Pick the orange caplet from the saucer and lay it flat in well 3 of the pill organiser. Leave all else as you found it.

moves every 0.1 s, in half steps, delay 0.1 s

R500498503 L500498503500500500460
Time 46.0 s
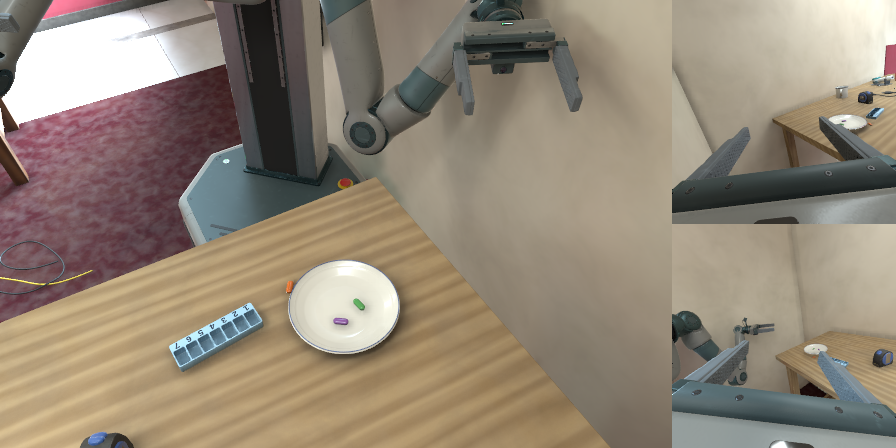C547 R391581397599507490488531406128e327626473 L559604400495507400400504505128e513667477

L487496493500500500460
L466494480500500500460
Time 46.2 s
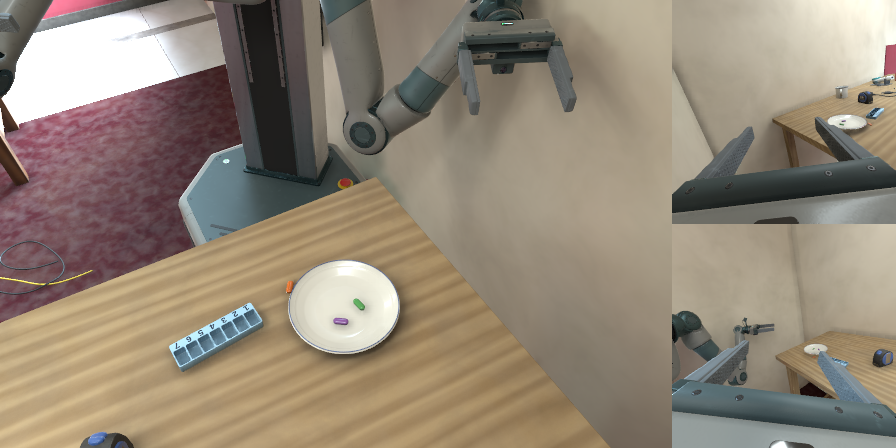C547 R391581397599507490488531406128e327626473 L559604400495507400400504505098e513667477

L435492461500500500460
L408490442500500500460
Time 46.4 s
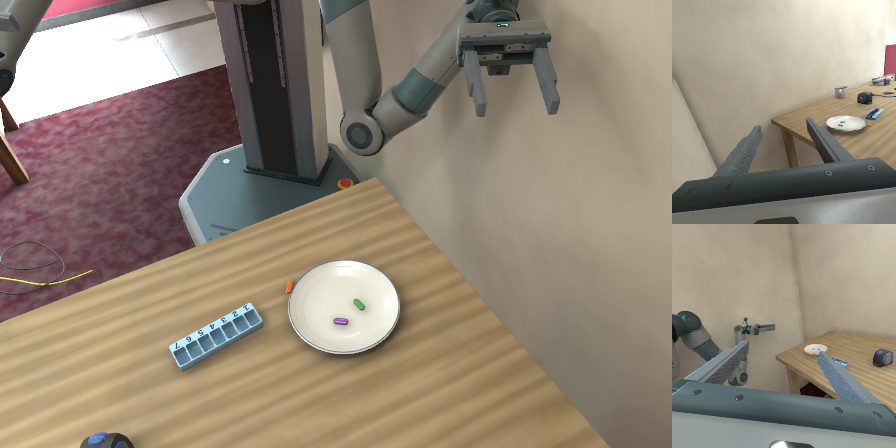C547 R392581397599507490488531406128e327626473 L556604398495507400400504505067e512667476

L401492438504504496481
L406494444510512487500
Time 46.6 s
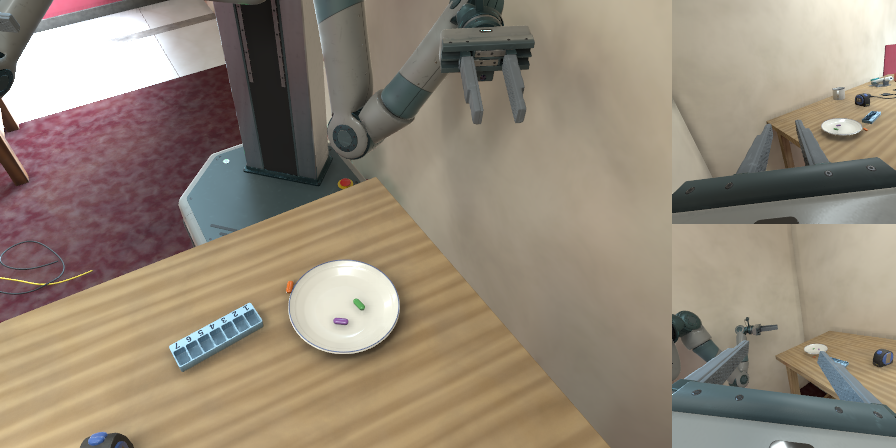C547 R391581397599507490488531406128e327626473 L548604392495507400400504505033e505667473

L421500455517520480500
L432502464521526476500
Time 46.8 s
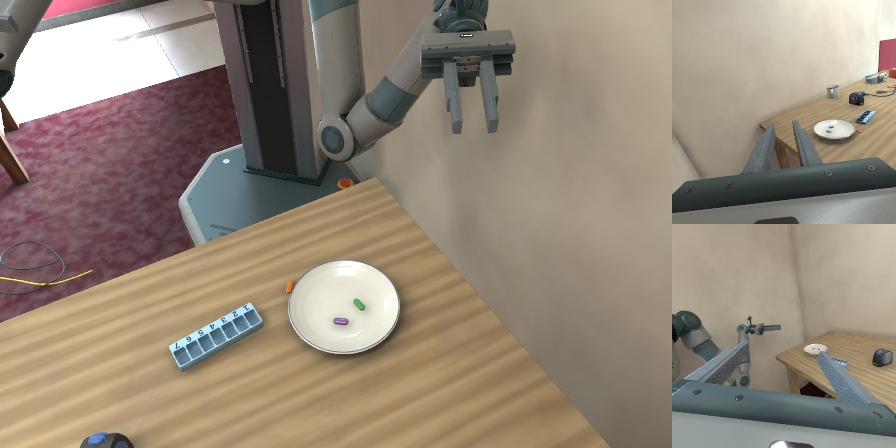C547 R391581397599507490488531406128e327626473 L539603387492511401401508509033e500666469

L438506469524530473500
L439506471525530472500
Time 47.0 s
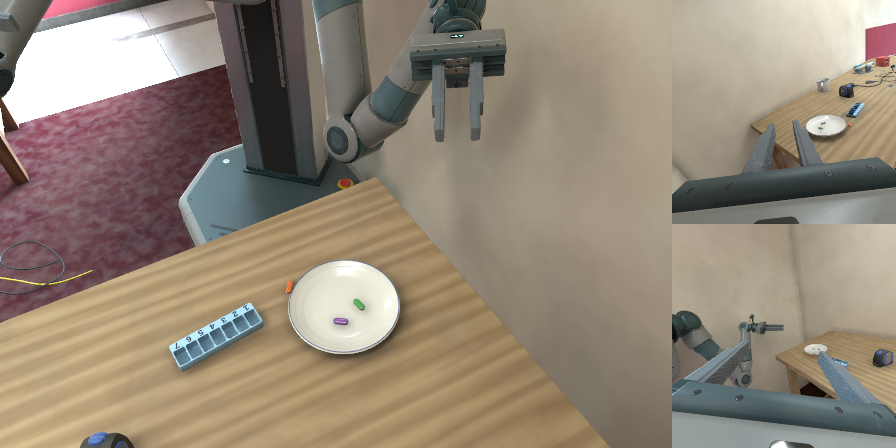C547 R392581397599507490488531406128e327626473 L534604384485518403403515517033e504665467

L439506471525530472500
L440504472527530473500e589464464
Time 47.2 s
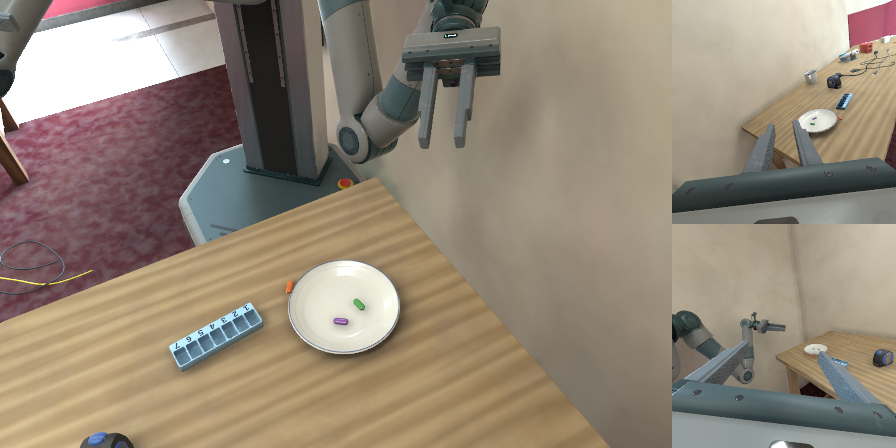C547 R392581397599507490488531406128e327626473 L528604381479527406406522527033e510663464

L440506472527530473500e599458468
L442508473525530472500e613452477
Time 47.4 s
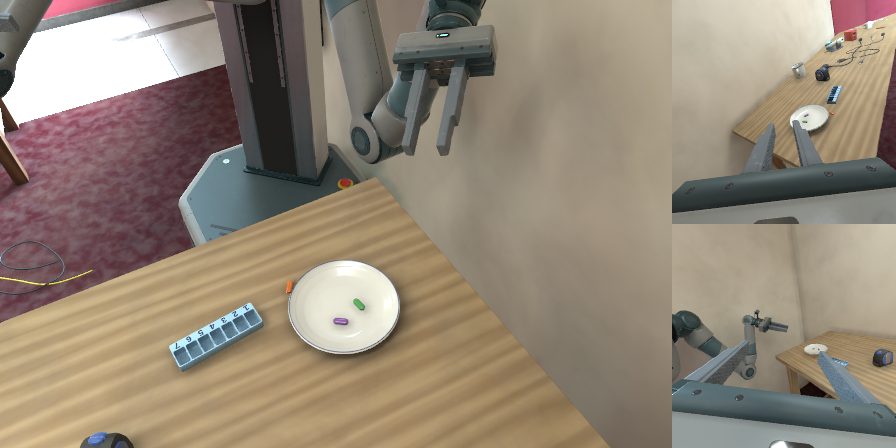C547 R391581397599507490488531406128e327626473 L523605378474537411411527537033e516660460

L442508473525530472500e620442478
L442510473525530472500e617430473
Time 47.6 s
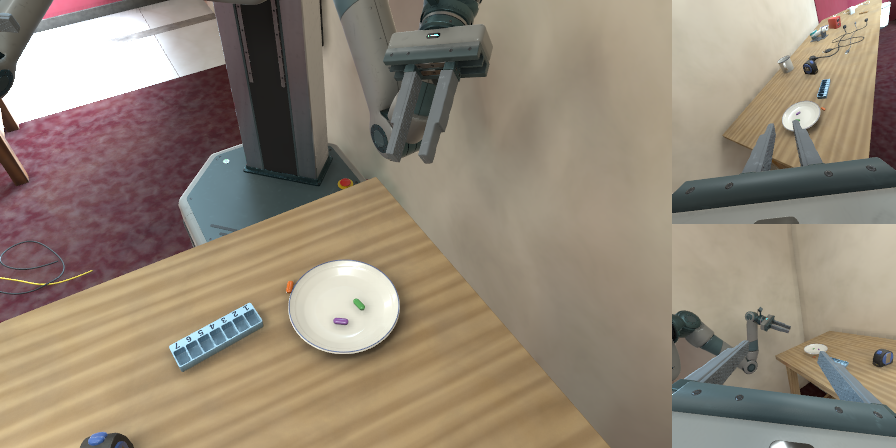C547 R391581397599507490488531406128e327626473 L518606375470546416417531547033e526656458

L442510473527530473500e606420464
L443510475525530474500e599410460
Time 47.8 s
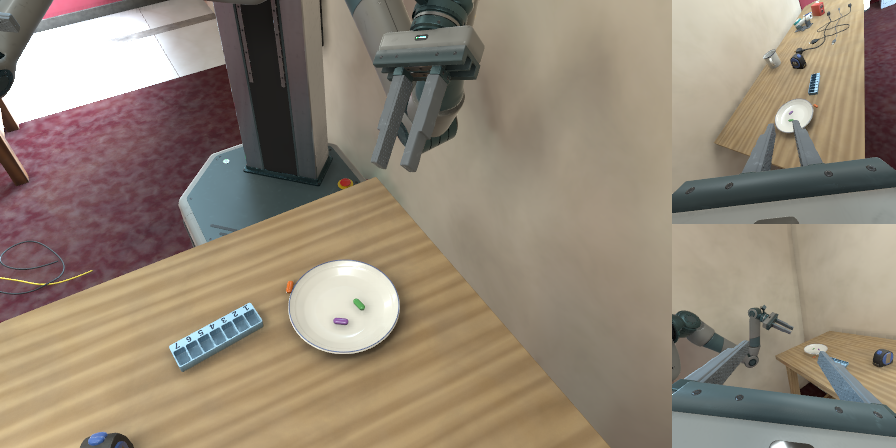C547 R392581397599507490488531406128e327626473 L513607373467555423425534557033e537650456

L443510475524530473500e592400456
L445510476524530473500e572400447
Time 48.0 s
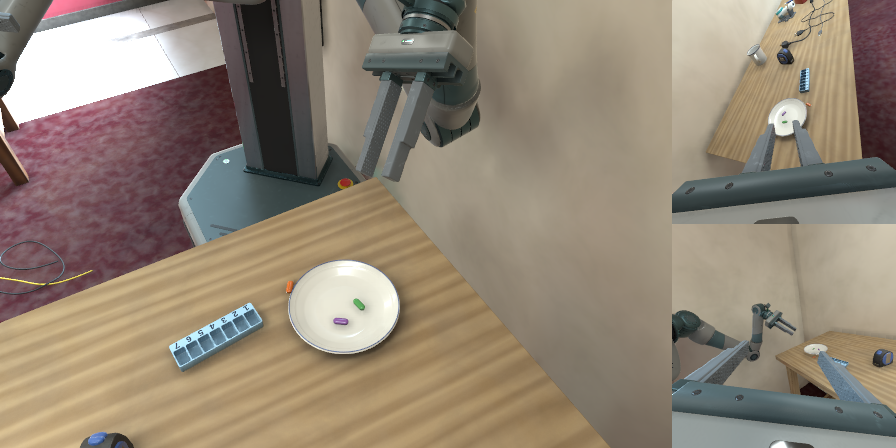C547 R392581397599507490488531406128e327626473 L508608370466564431433535566033e545643452

L445510476524530473500e556394440
L446510475525532474500e544390436
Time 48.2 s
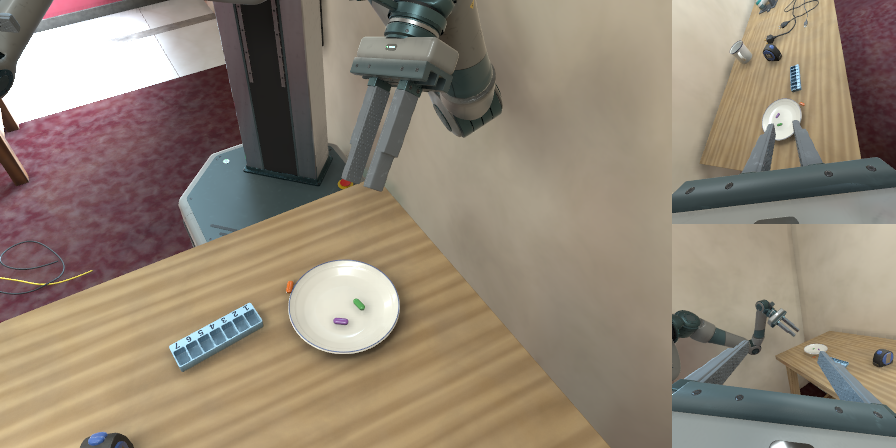C547 R392581397599507490488531406128e327626473 L503609368466572439442535574033e553634448

L448512476525530474500e532388436
L449514478525530474500e512394433
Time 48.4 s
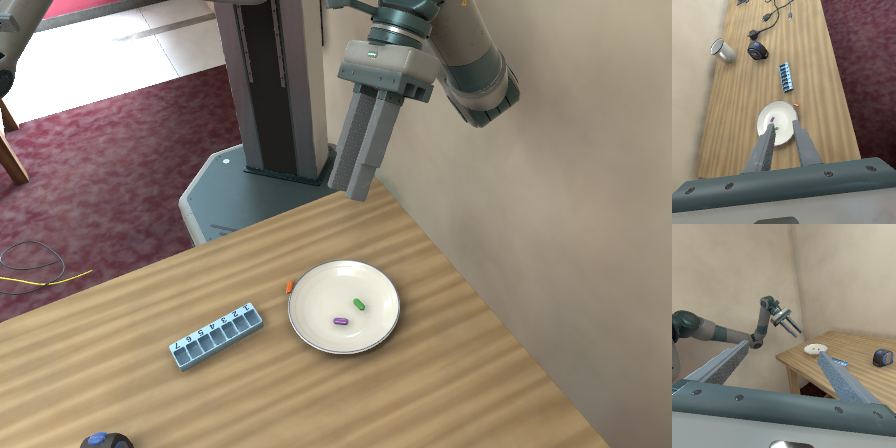C547 R392581397599507490488531406128e327626473 L498611365467579448452534581033e557624442

L449516478524530473500e494400432
L450518476524530473500e476412431
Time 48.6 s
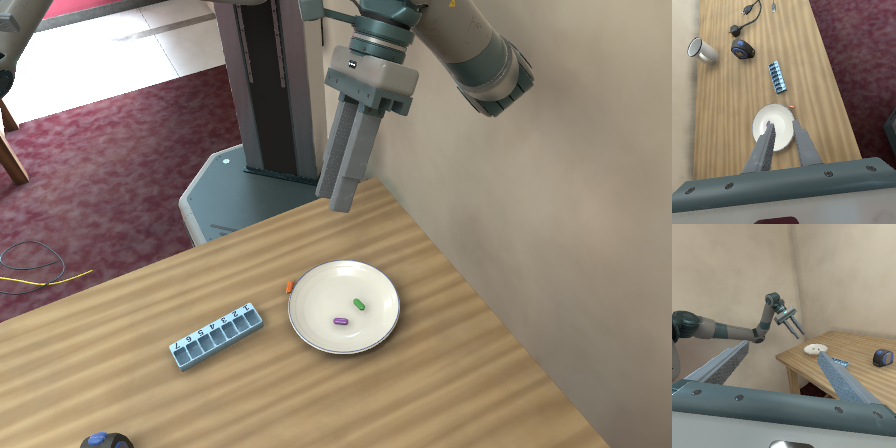C547 R392581397599507490488531406128e327626473 L494613363470586458463530588033e559615436

L450520476525530474500e461418431
L452522478525530474500e452426432
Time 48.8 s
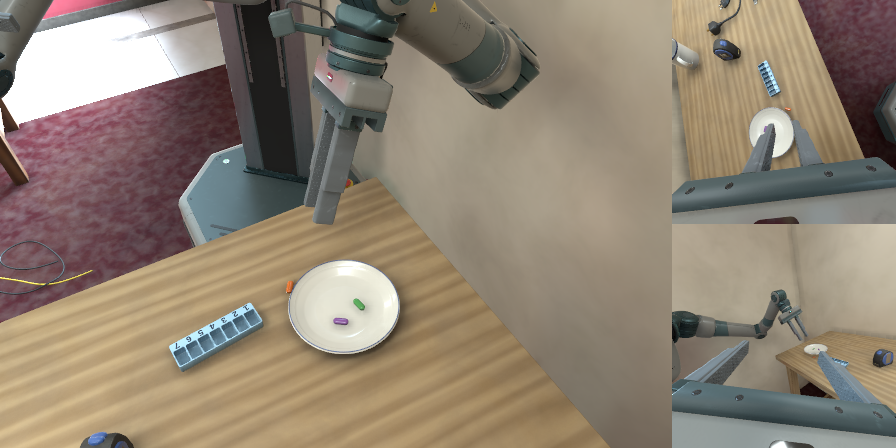C547 R392581397599507490488531406128e327626473 L490615361475591467473526593033e557607430

L453524479524530473500e446428435
L457530480524530473500e437434438
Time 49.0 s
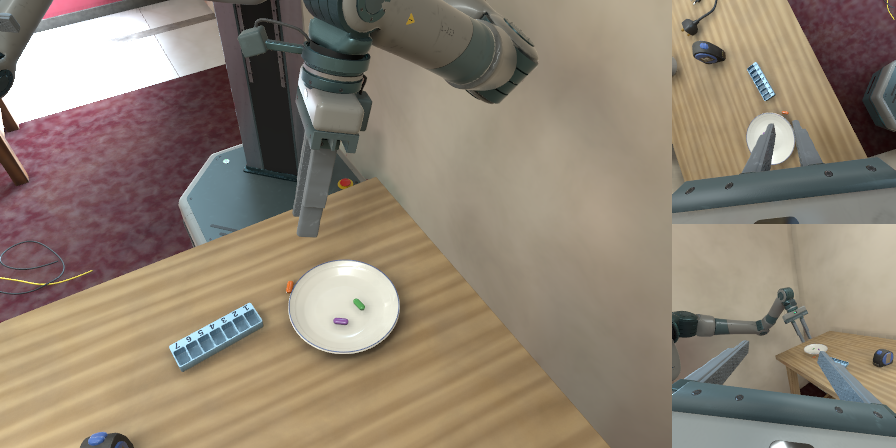C547 R392581397599507490488531406128e327626473 L486617359479595477484520597033e553600425

L462534482524528473500e435438444
L467540485524528473500e433438448
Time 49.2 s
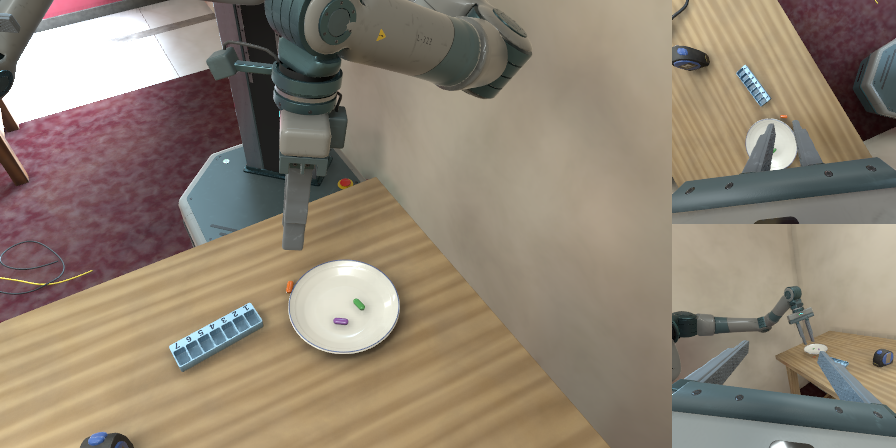C547 R392581397599507490488531406128e327626473 L482620357486598486494514599033e548594419

L473546487521524476500e442450459
L480548492515520482500e453466471
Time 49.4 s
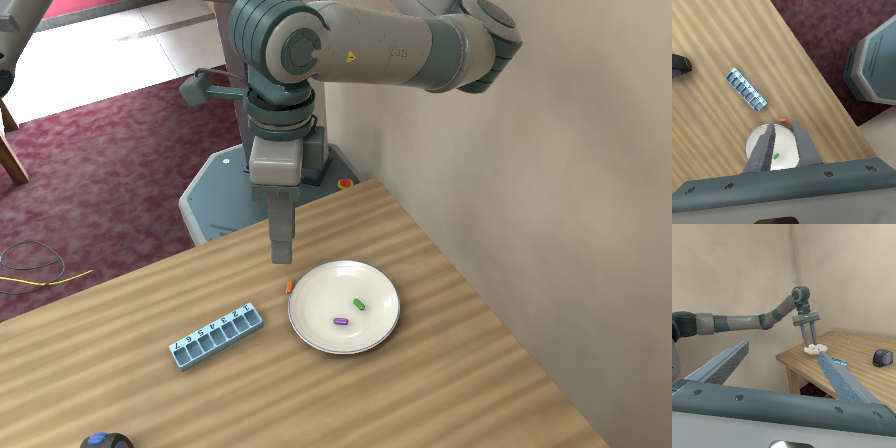C547 R392581397599507490488531406128e326626473 L479624355494600494503506600033e543588415

L487544493508512489500e473480485
L493536499e487492493
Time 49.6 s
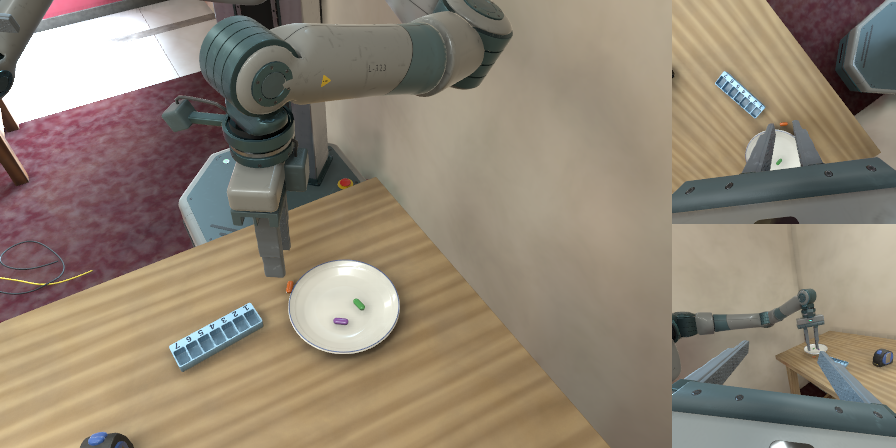C547 R391581397599507490488531406128e326626473 L477629354499600499509501600033e538585412

L497524500e494498497
Le500498500
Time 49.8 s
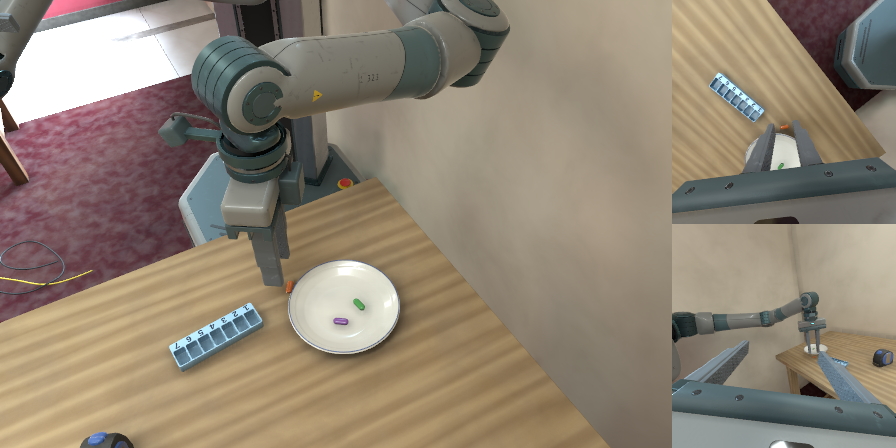C547 R391581397599507490488531406128e326626473 L477632354500600500511500599033e537583411

hold
hold
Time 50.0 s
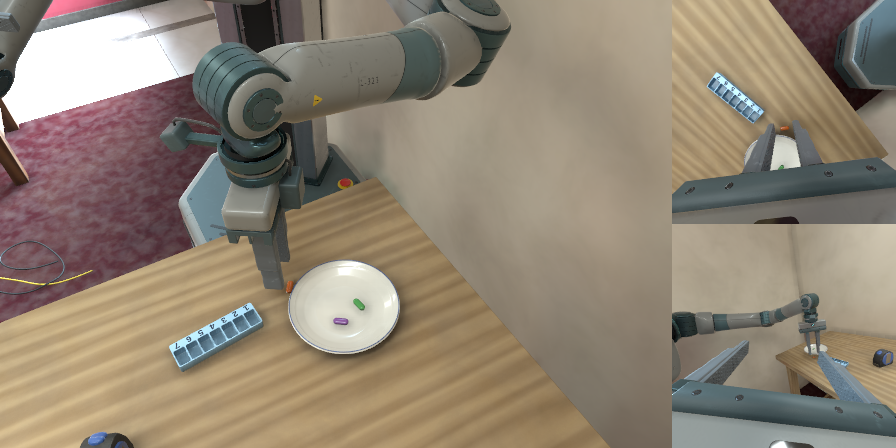C547 R392581397599507490488531406128e326626473 L477633354500600500511500599033e537583411

hold
hold
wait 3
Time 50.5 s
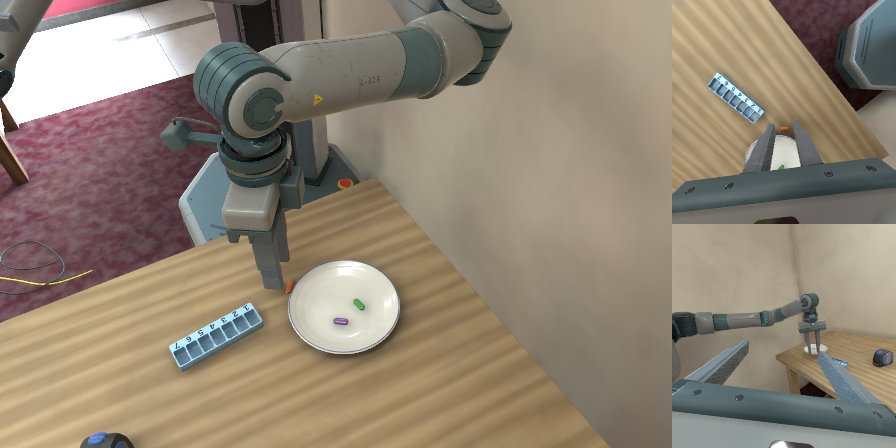C547 R391581397599507490488531406128e326626473 L477633354500600500511500599033e538583411

L500496503
L499496504
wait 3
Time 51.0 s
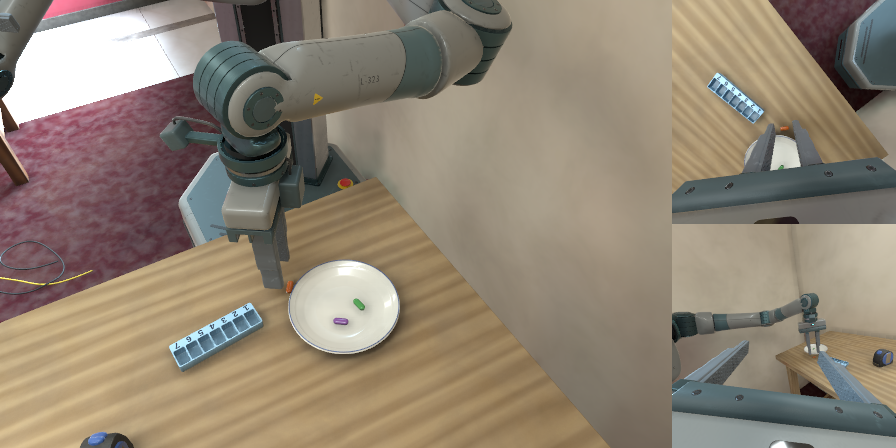C547 R392581397599507490488531406128e326626473 L477633354500600500511500599033e538583411

L501508504500502500496
L503518506500506500500
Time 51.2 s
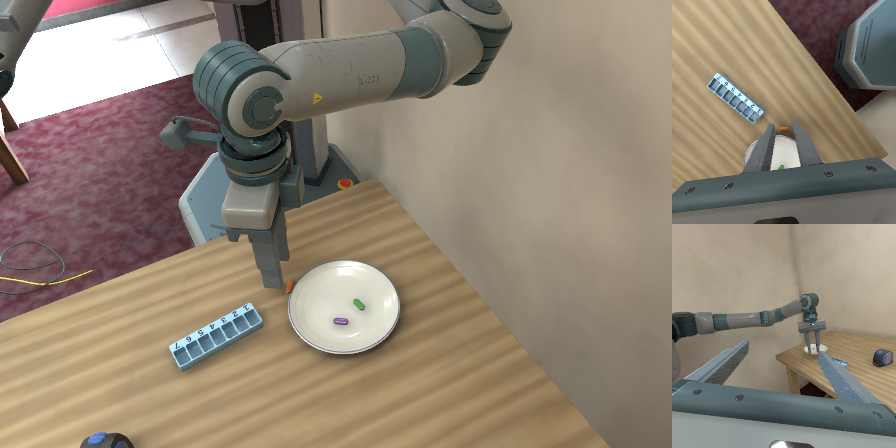C547 R392581397599507490488531406128e326626473 L477633354500600500511500599033e538583411

L504530504500508500500
L504532501500508500500
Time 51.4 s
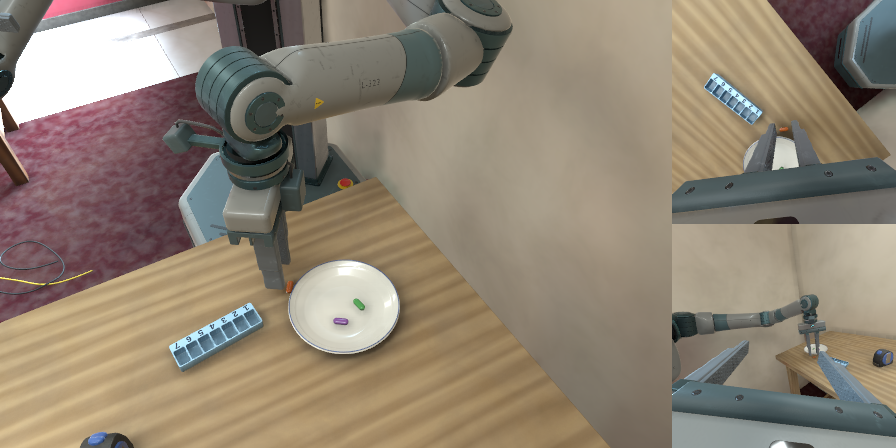C547 R391581397599507490488531406128e326626473 L477635355500600500513500599029e538584411

L504530501
L504524501
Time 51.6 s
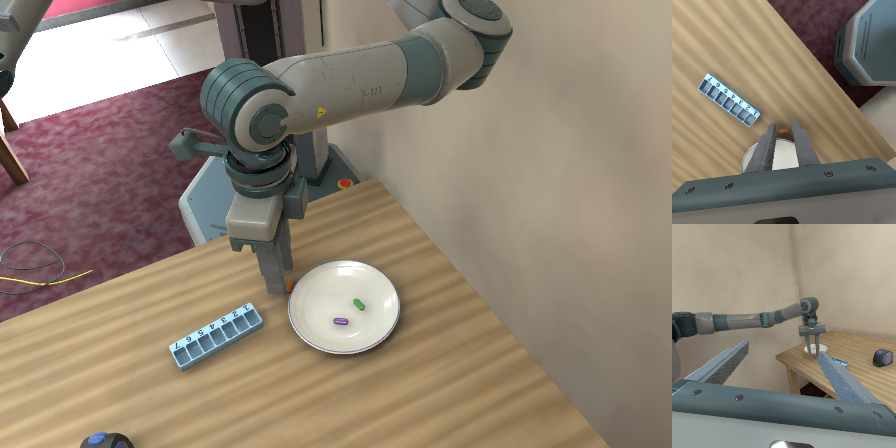C547 R392581397599507490488531406128e326626473 L477638355500600500515500599029e538585412

L504514501
L503506500
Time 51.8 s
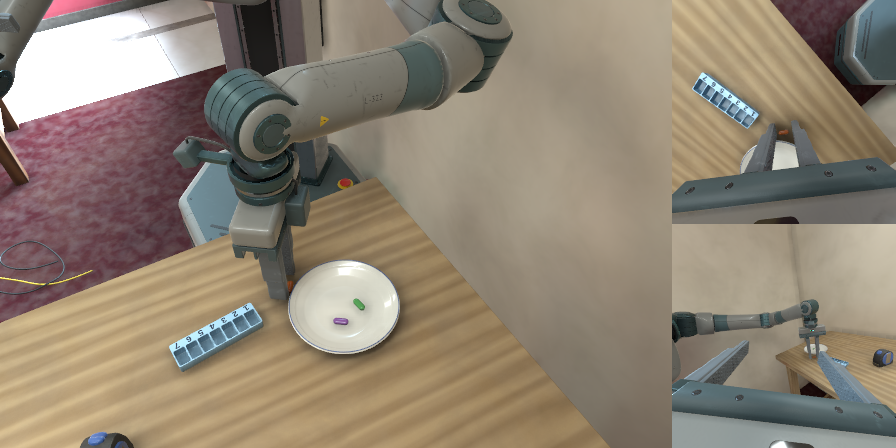C547 R392581397599507490488531406128e326626473 L478640355500600500515500599029e539586412

hold
hold
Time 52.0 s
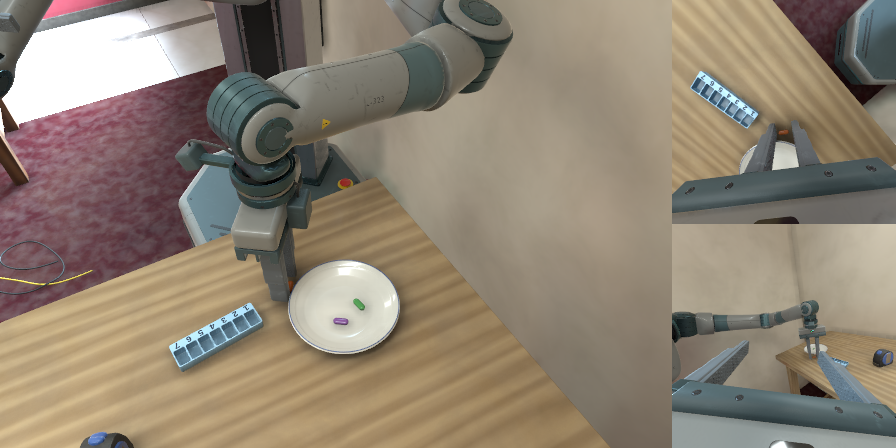C547 R392581397599507490488531406128e326626473 L478641354500600500515500599029e539587412

hold
L499496501500500500486
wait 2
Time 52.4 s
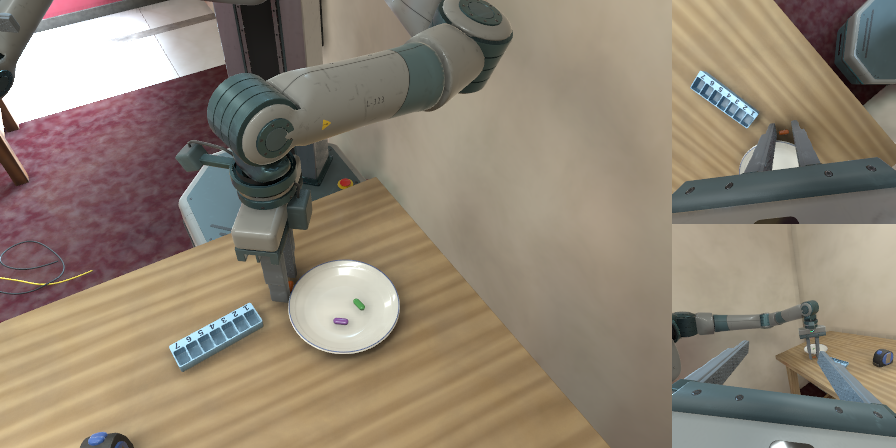C547 R392581397599507490488531406128e326626473 L478641354500600500515500599029e539587412

L500498503
hold
L500498503499500499496
hold
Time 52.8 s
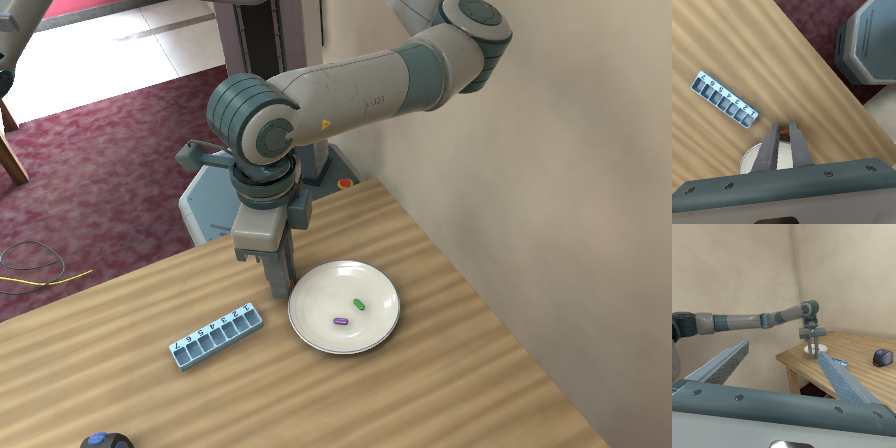C547 R392581397599507490488531406128e326626473 L478641354500600500515500599019e539587412

hold
L493488504
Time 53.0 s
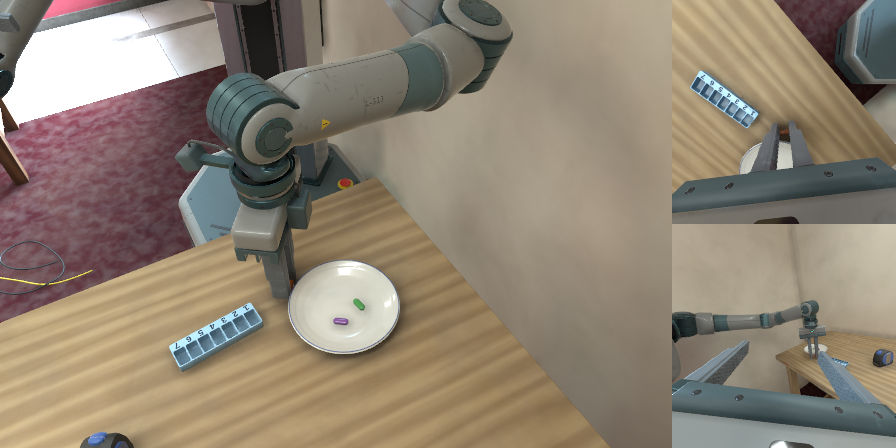C547 R392581397599507490488531406128e326626473 L478641354500600500515500599018e539587412

L489480506
L483466503500498503500
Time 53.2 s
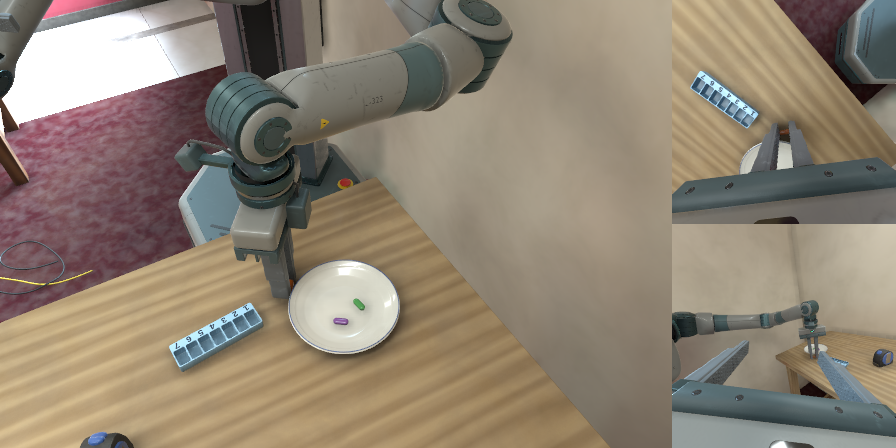C547 R392581397599507490488531406128e326626473 L478641354501600500515500599018e539587412

L480456497499494504500
L479454487497484508500
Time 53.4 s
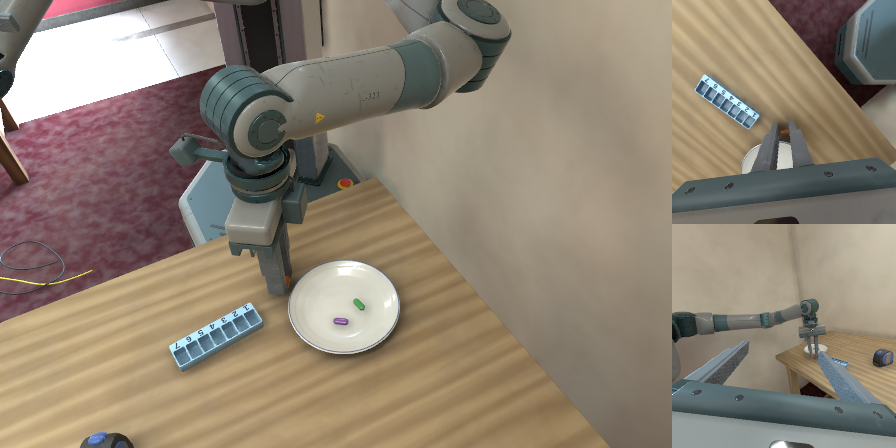C547 R392581397599507490488531406128e326626473 L477638355500600500515500599018e538586412

L476458482497472514500
L474464475497464517500
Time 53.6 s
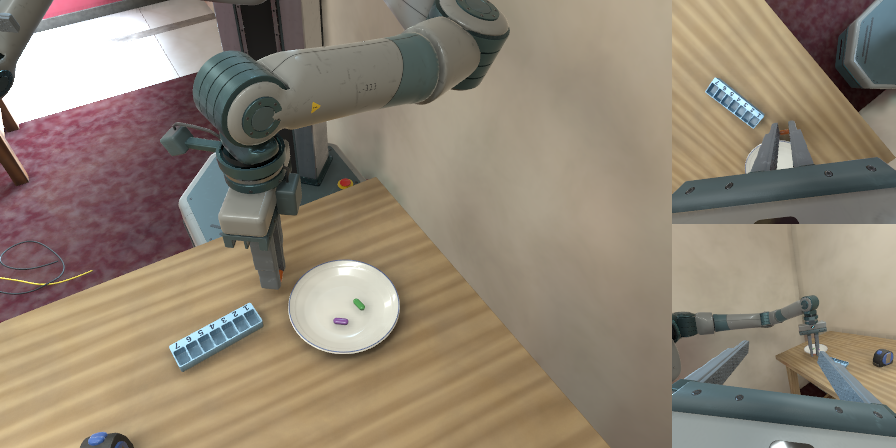C547 R391581397599507490488531406128e326626473 L475634354498600499512501599018e537584411

L473470470497460520500
L472478466494460520500
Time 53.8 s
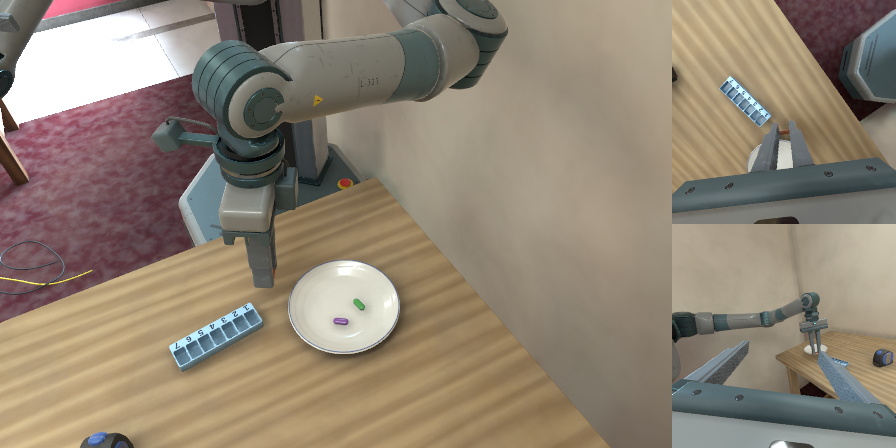C547 R391581397599507490488531406128e326626473 L473631352493600498501502600018e536584411

L470486465494460520500
L470492462494460520500
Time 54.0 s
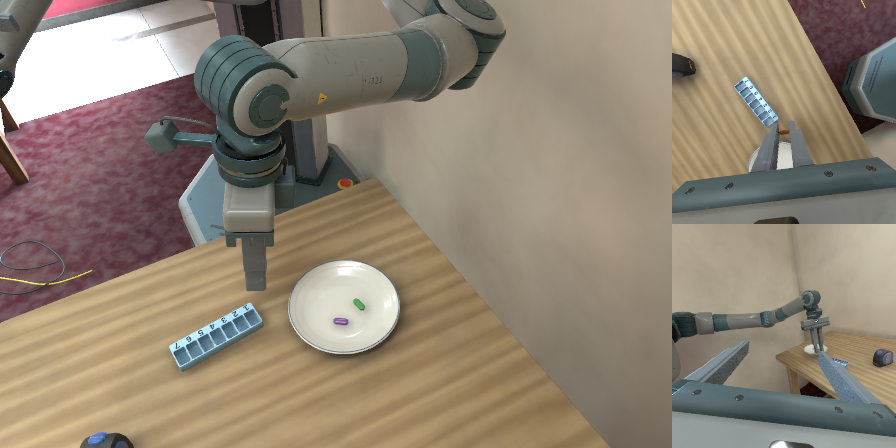C547 R392581397599507490488531406128e326626473 L470629348488599496489502599018e536584410

L470498462494460520500
L472504461494460520500
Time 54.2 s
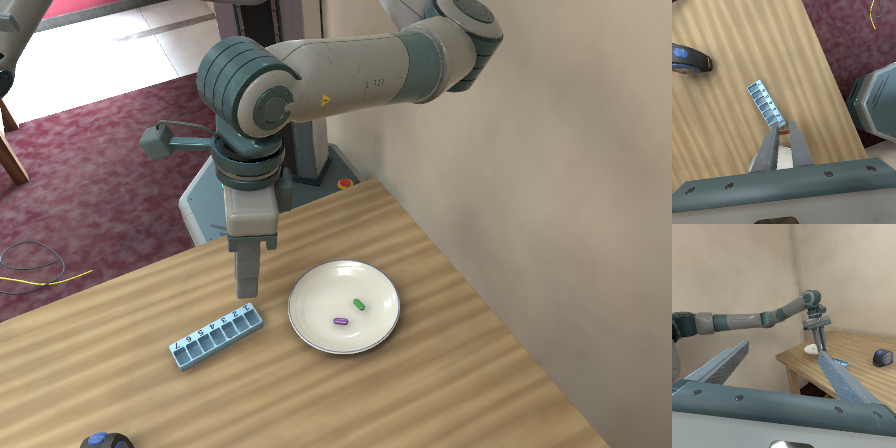C547 R392581397599507490488531406128e326626473 L468628345483598493476503597018e535585410

L473510462496462518500e493514501
L476512468497466517500
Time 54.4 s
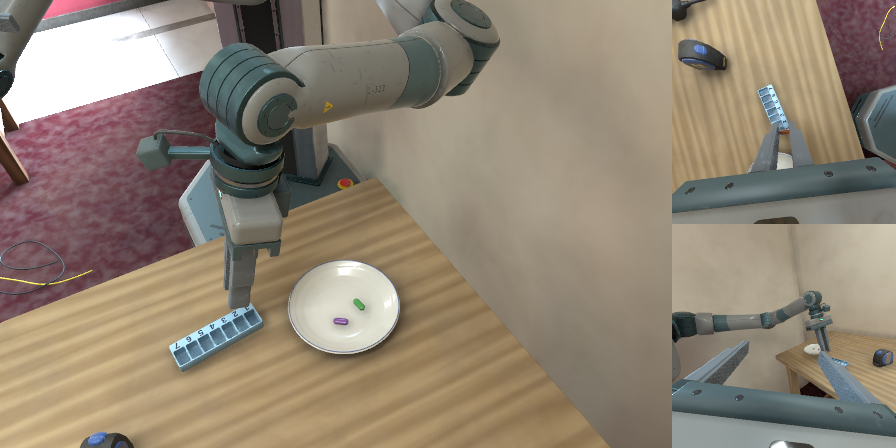C547 R391581397599507490488531406128e326626473 L465629341478597489465502594018e534587410

L481516476496474513500
L487516485497484508500
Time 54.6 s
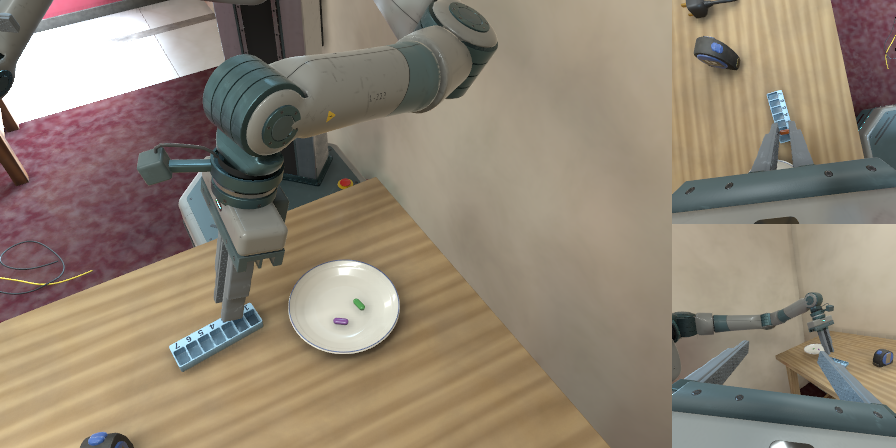C547 R392581397599507490488531406128e326626473 L463630338474596486454501589018e534587410

L491516492
hold
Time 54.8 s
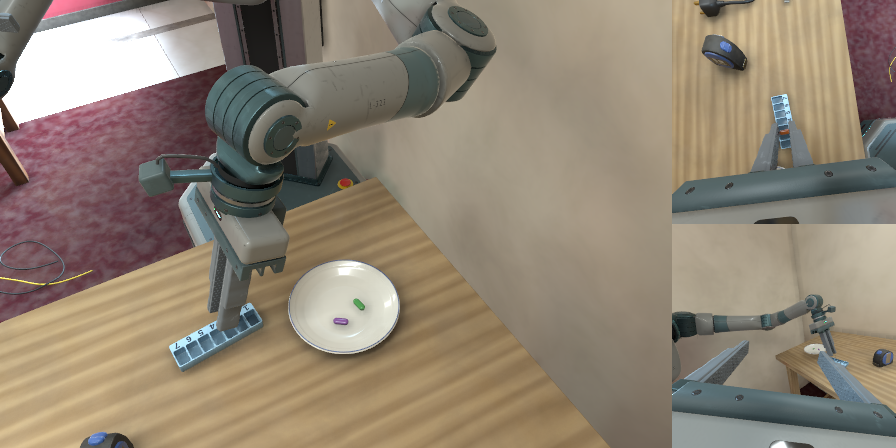C547 R391581397599507490488531406128e326626473 L462632336472595484449500586018e534589411

L497504500
hold
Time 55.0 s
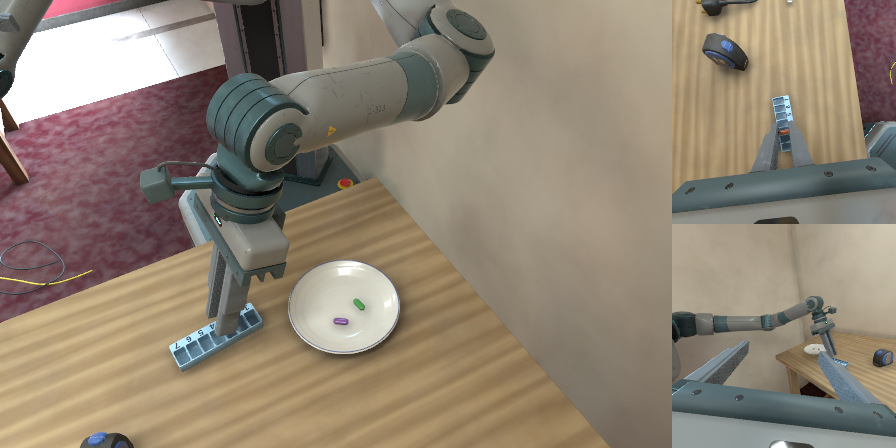C547 R392581397599507490488531406128e326626473 L461633336472594483448500586018e533590411

hold
hold
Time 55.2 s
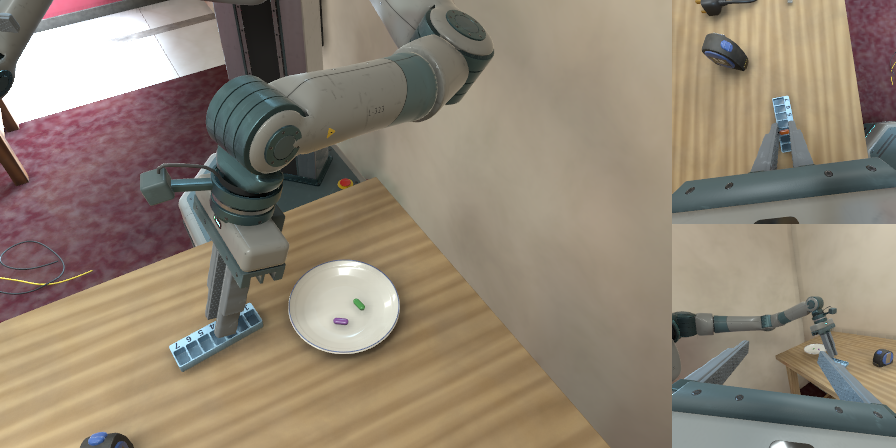C547 R391581397599507490488531406128e326626473 L461633336472594483448500586018e533590411

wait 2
L500508500
L500516500500500497500
L500518500
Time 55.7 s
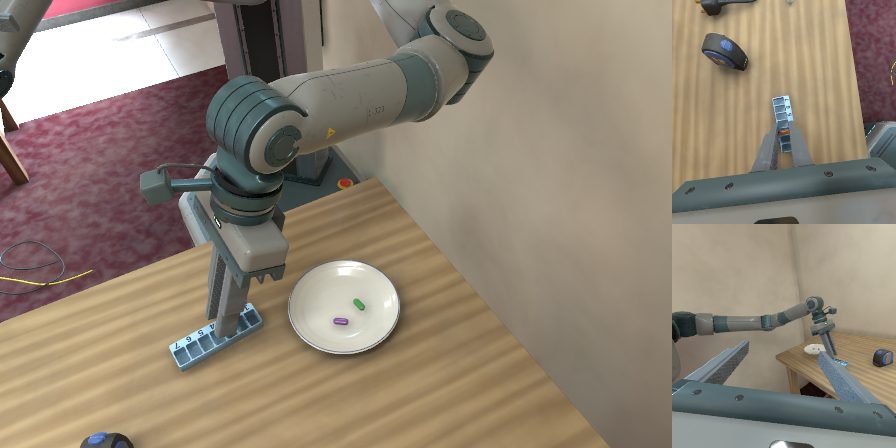C547 R391581397599507490488531406128e326626473 L461634335472594483448500586018e533590411

L501512501
hold
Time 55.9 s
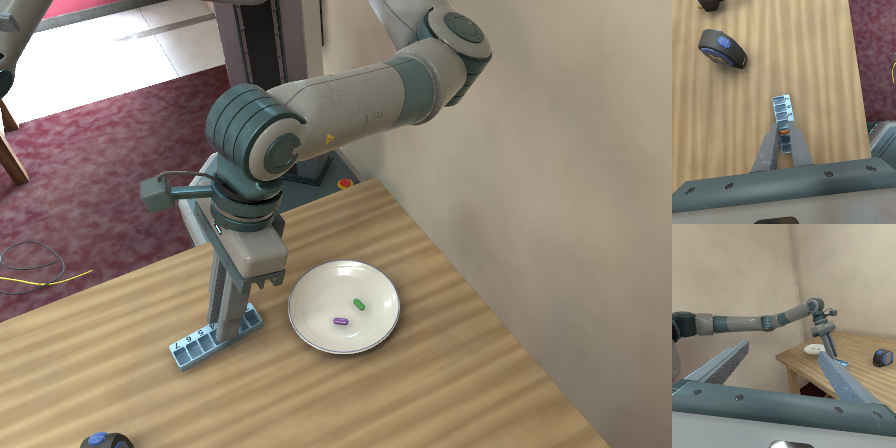C547 R392581397599507490488531406128e326626473 L461636335473595483448500586018e532591411

L500500503
hold
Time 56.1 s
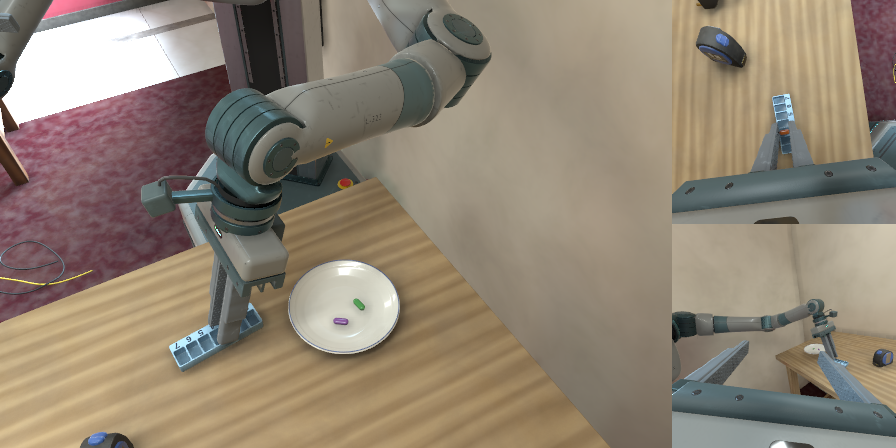C547 R391581397599507490488531406128e326626473 L461637335473595483448500586018e533591411

hold
hold
L500498503500500500526
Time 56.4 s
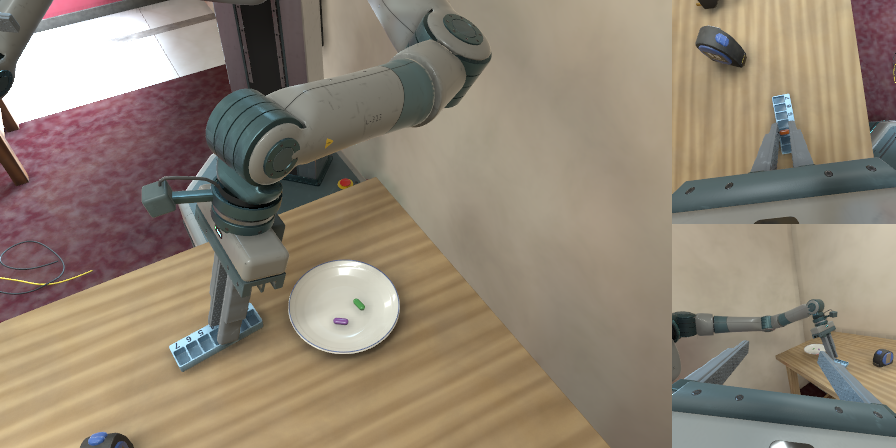C547 R391581397599507490488531406128e326626473 L461637335473595483448500586018e533591411

hold
hold
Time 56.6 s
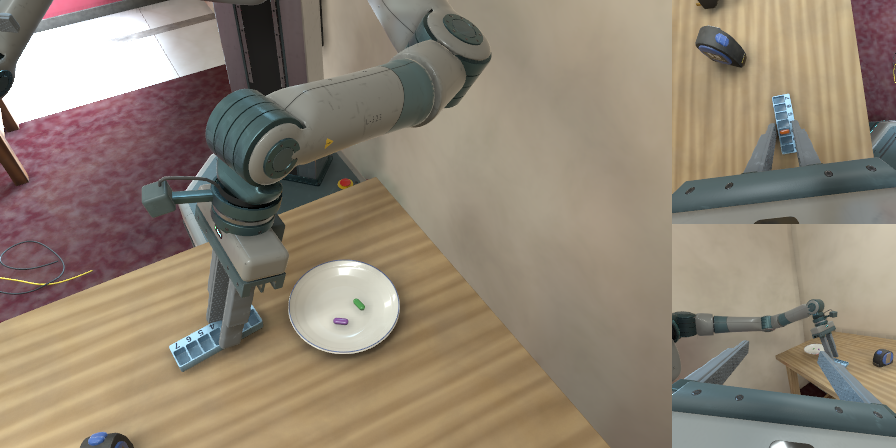C547 R391581397599507490488531406128e326626473 L461637335473595483448500586043e533591411

hold
L499496501
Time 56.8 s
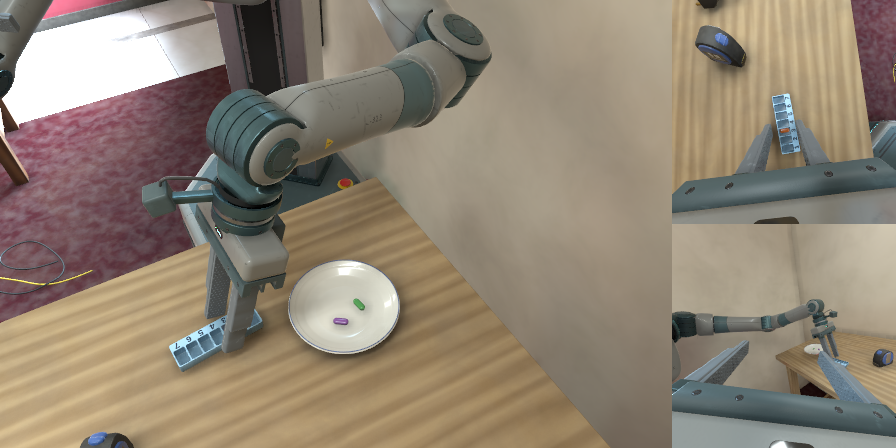C547 R392581397599507490488531406128e326626473 L461637335473595483448500586044e533591411

L499488501
L500478503
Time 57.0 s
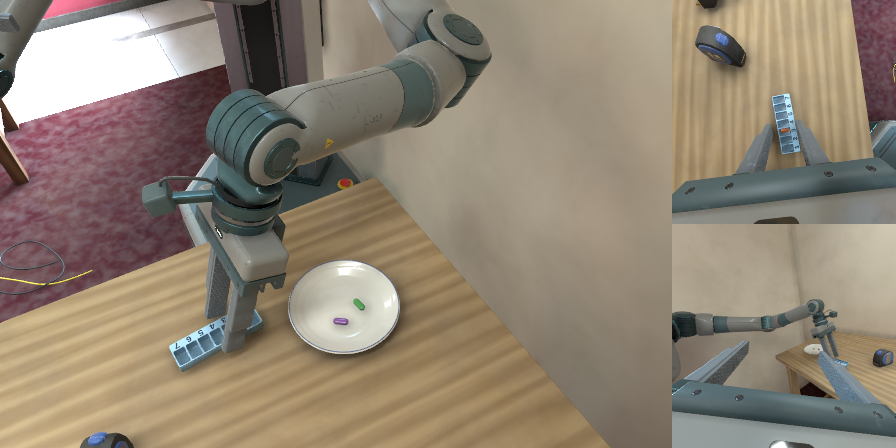C547 R392581397599507490488531406128e326626473 L461637335473595483448500586044e533591411

L504452504
L509428508
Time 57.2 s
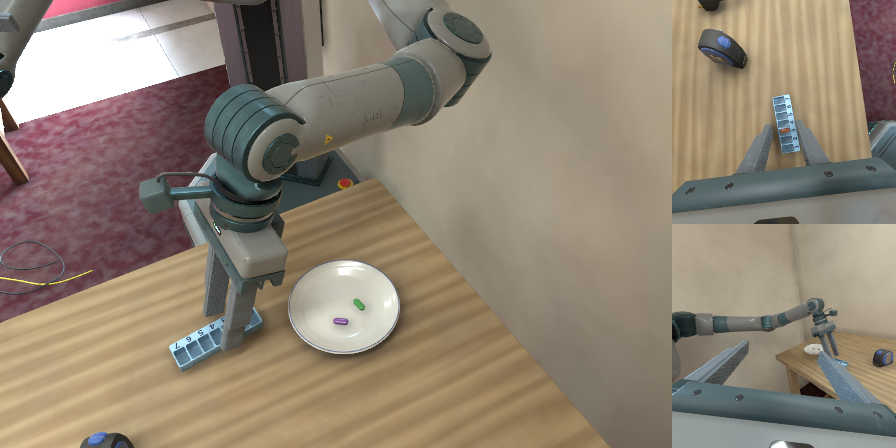C547 R391581397599507490488531406128e326626473 L461635335473595483448500586044e532591411

L513406510
L514396511
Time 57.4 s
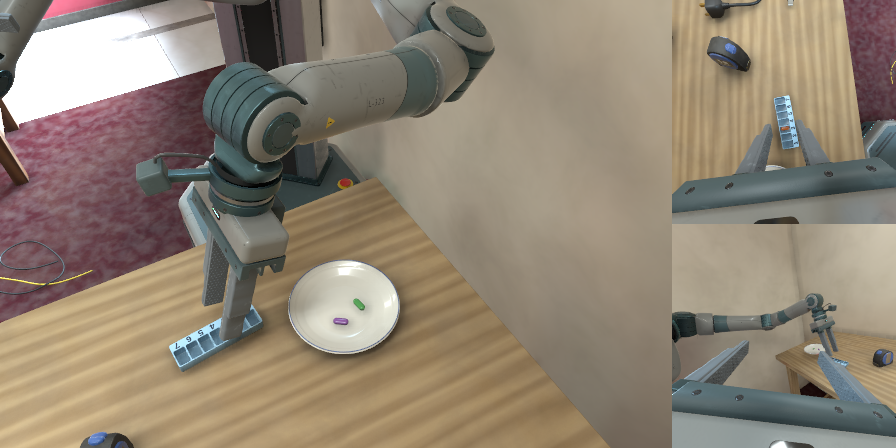C547 R392581397599507490488531406128e326626473 L462628336473595483448500586044e533588410

L513406510
L509426508
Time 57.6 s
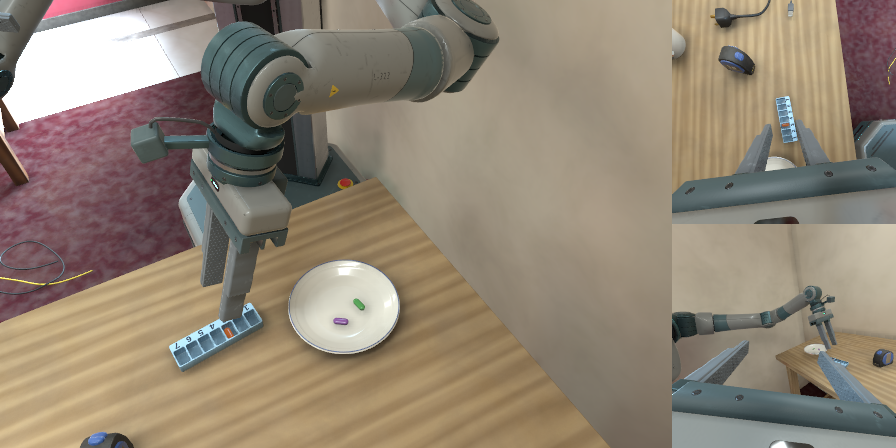C547 R392581397599507490488531406128e326626473 L463619336473595483448500586044e534584410

L504456507500500500500
hold
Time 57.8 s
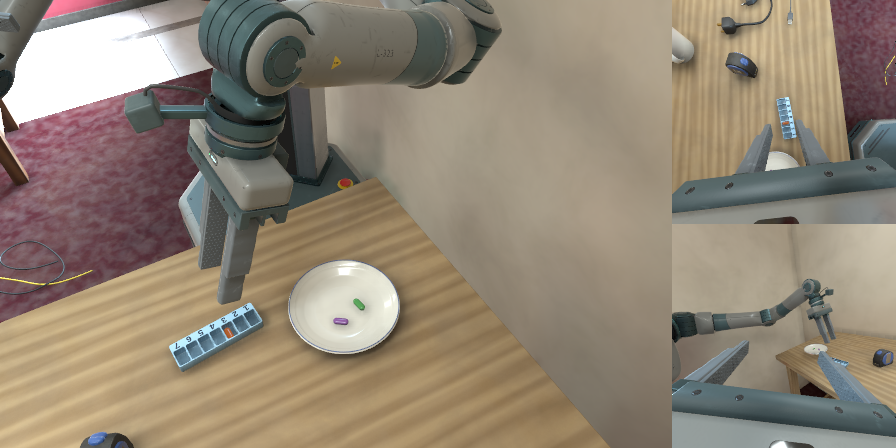C547 R391581397599507490488531406128e326626473 L464613337473595483448500586044e534581409

hold
hold
